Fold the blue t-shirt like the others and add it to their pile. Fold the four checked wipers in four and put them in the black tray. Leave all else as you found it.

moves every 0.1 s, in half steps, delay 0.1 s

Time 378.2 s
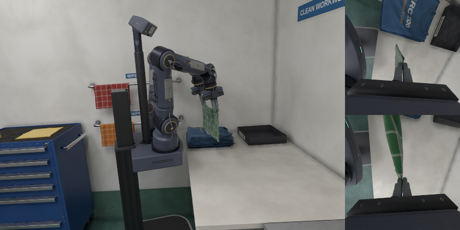C512 R556571564521598503597479512002e486495513 L549571622521598503597479513003e474492663

B504500458
B503500465
B503500471
B502500478
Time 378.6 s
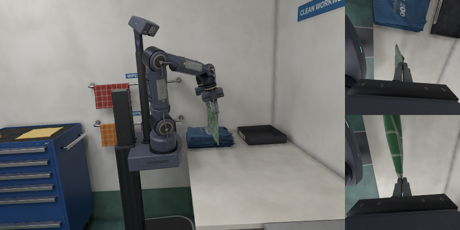C512 R555571554521598500598479502002e479495511 L553571612521598501598479502003e484492661

B501500485
B501500492
hold
hold
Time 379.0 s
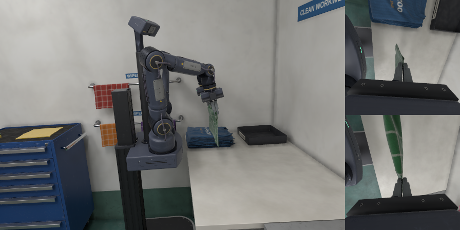C512 R554571551521598500598479499002e477495511 L555571610521598500598479499003e486492660

hold
hold
hold
hold
hold
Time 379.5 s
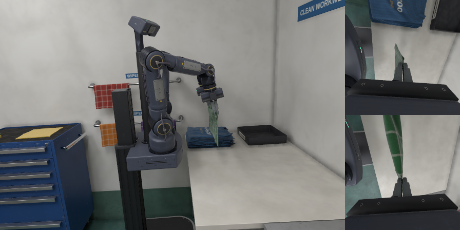C512 R554571551521598500598479499002e477495511 L555571610521598500598479499003e486492660

hold
hold
R525510492499490502500 L502510491499490502500
R549520481496480507500 L505520480496480507500
R562524476494476510500 L509524471494478510500
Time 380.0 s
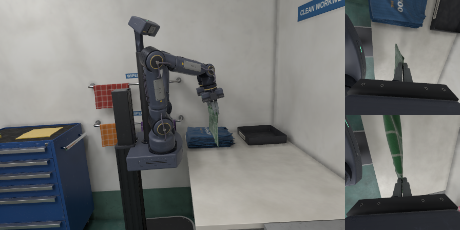C512 R556571551521598500598479502002e479495511 L555571609521598500598479502003e487492659

R558522475496476507500 L507524469494478508500
R551522474496476507500 L500524467494476508500
R544522472496478507500 L497522464494476508500
R540524471495476505500 L496522462496476507500
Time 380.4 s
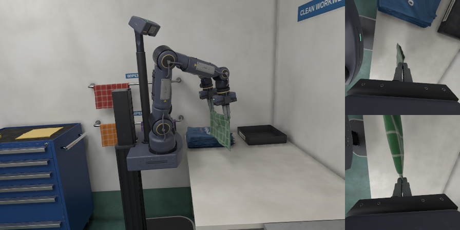C512 R569577545514599499597487520002e493495514 L556577602514599499597486520003e493492653

R538524470495476505500 L495522458496478507500
R531522467493478506500 L490522453493478506500
R528522466493478504500 L487522448493476504500
R525522462495476503500 L486522444495476503500
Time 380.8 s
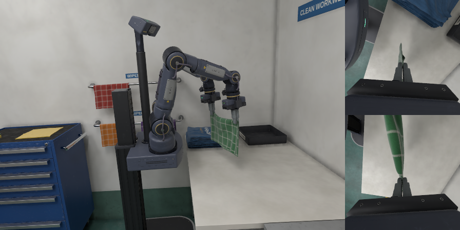C512 R578583538508600497592493538002e504497516 L555583592509600497592493539003e500493644

R524520459495476503500 L482522439495478505500
R523520461495476503500 L482522437495478503500
R524520463495476503500 L480520437495478503500
R522520465495478503500 L480520439495478503500
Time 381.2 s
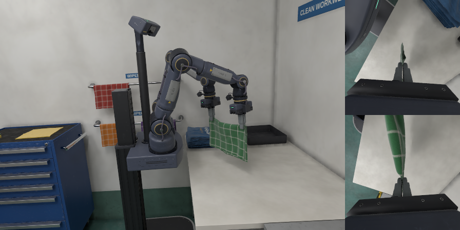C512 R584588529506600495584497554002e510500515 L552588578507600495584497554003e503494634

R521520470495478503500 L482520439493476504500
R522520474494476501500 L485518440492474502500
R523518476492474500500 L487518441492474502500
R523516476492474500500 L487518441492476500500
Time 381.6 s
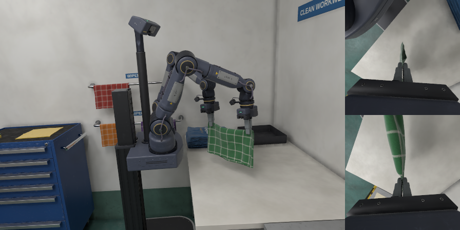C512 R588592523505600493575501566002e515502514 L549592567506600493575501567003e505496626

R523514478492474500500 L487518441492476500500
R522516482492476500500 L487516443492474500500
R519516487492476502500 L488516445490474502500
R516516490492474500500 L488516447490476501500
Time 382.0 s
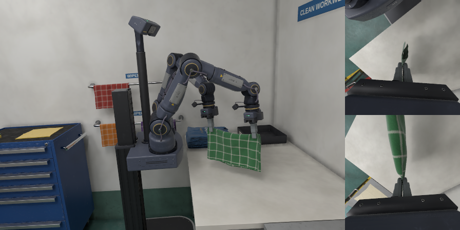C512 R594596517507599487559506580002e521505513 L547596552507599488559506581003e505499615

R516516492491474498500 L491518449492476500500
R513520493491476498500 L490520447491476498500e486516452
R513520495491476498500 L491520449491476498500
R511520495491476498500 L491520451491476496500
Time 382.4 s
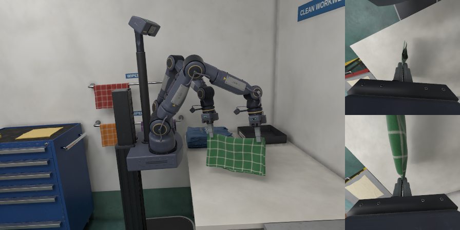C512 R598601515510598483543511589002e524507513 L545601540510598483543511589003e503502605

R512520497491474498500 L492522453491474496500
R510522498491474496500 L492522453491474496500
R506520500493476496500 L493520456491476498500
R502512501496486499500 L495512474
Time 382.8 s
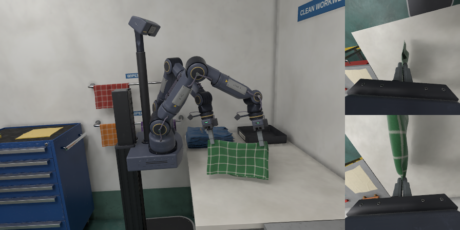C512 R601606514515597479526516595002e526509513 L544606529515597480526516595003e499506596

L497504495498496499500
L499498502
hold
hold
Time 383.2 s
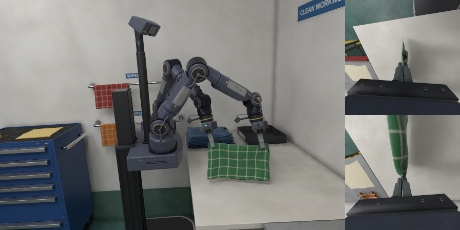C512 R601607514516596479522517596002e526509513 L544607527517596479522517596003e499507595

hold
hold
hold
hold
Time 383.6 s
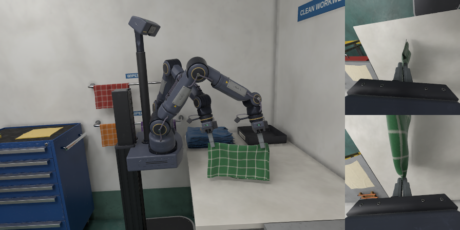C512 R601607514516596479522517596002e526509513 L544607527517596479523517596003e499507595

R501512518496500499500 L501512518496500501500
R505524534492500500500 L505524534492500502500
R509530543492498502500 L509530543490498502500
R509528541492500502500 L509528541492498502500
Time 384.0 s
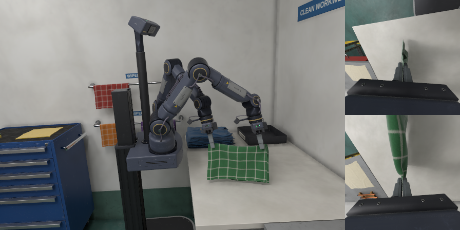C512 R602610517516596476522520595002e529510516 L545610531516596476523520595003e501506597

R506526540492500502500 L506528540492500502500
R507526542492500500500 L507526542492500502500
R509524541492500500500 L507524544492500502500
R507524544492500502500e533524531 L507524544492500502500
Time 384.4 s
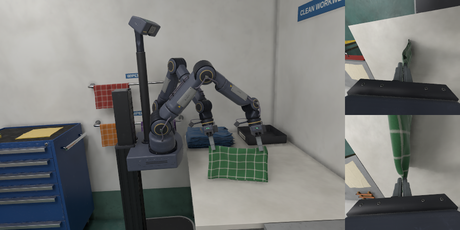C512 R604617527515594470522526594002e537515525 L547617540515594470522526594003e508505604

R507522544492500502500e531524531 L510524545492500502500
R507522544492500502500e530524536 L510524545492500502500
R508522546490498502500 L508522546492500502500
R510522545490498502500 L508522546492500502500
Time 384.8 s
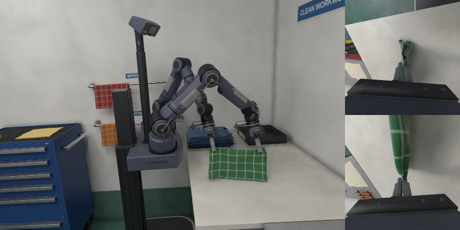C512 R606622536513593465522532592002e543519532 L549622549513593465521532592003e517506612

R509522543492500500500 L509522543492500502500
R507524544492500500500 L509524541490500502500
R507526542492500502500 L506526540490500502500
R506528540492500502500 L507528542492500502500
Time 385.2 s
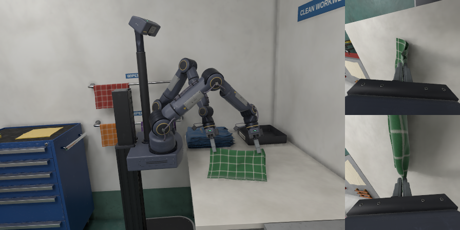C512 R608627545512590459521538590002e548525541 L551627558512591459521538590003e527509622

R506528540492500502500 L507530542492500502500
R508528539492500502500 L508530539492500500500
R508530539492500502500 L508530537492500500500
R506530538492500500500 L508530537492500502500
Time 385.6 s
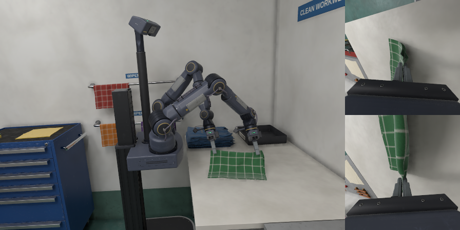C512 R610633553511589455520543588002e552531548 L553633566511588455521543588003e534513630

R506530538492500500500 L506530540492500502500
R508530537492500502500 L506530540492500502500
R508532539492498502500 L508532537492500502500
R508530537494498501500 L508532537492500502500
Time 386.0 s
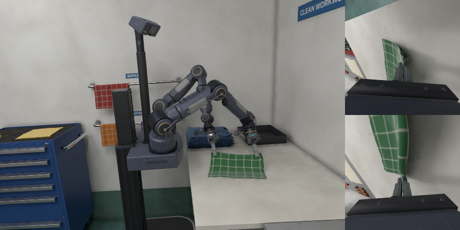C512 R612640561509586450520548585002e555540557 L555640574510586450520548586003e543521642

R505530536494500500500 L506530538494500501500
R506530538494500500500 L506530538494500501500
R508532537494500501500 L508532537494500501500
R507530533494500501500 L509530535494500501500
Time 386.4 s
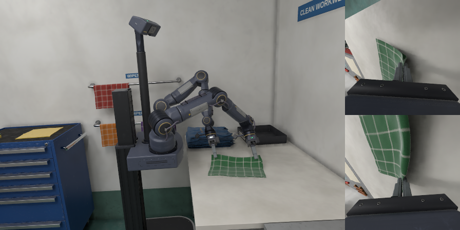C512 R614648570509583445519553583002e557554568 L557648583508583445520552583003e549534659

R504518522 L504520522
R500504508
L498498499
hold
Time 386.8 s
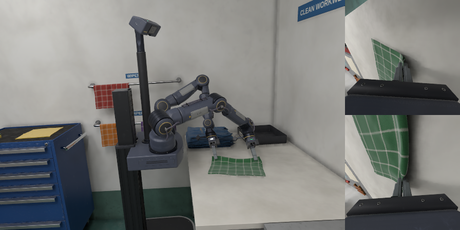C512 R615651574508582443519554582002e556558571 L558651587508582444519554582003e549537663

hold
hold
R499498496 L500500498
R501498496
L500500498
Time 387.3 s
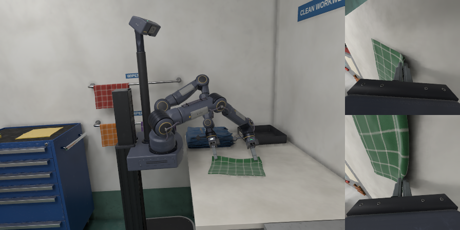C512 R615651574508582444519554582002e557558570 L558651587508582444519554582003e550537663

hold
hold
L498498499
R497496497500500500510 L497496497500500500510
R496494493500500500509 L496494493500500500509
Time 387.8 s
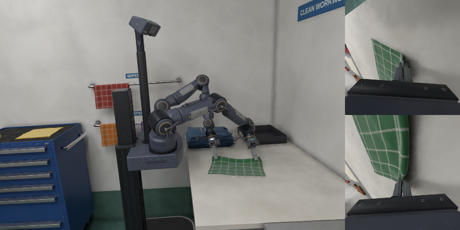C512 R615651574508582444519554582002e557558570 L558651587508582444519554582003e550538663

R495492489500500500521 L496494491500500498521
R495492489 L497494488
R498492490500500500523 L497492488500500500522
R496494491 L496492491
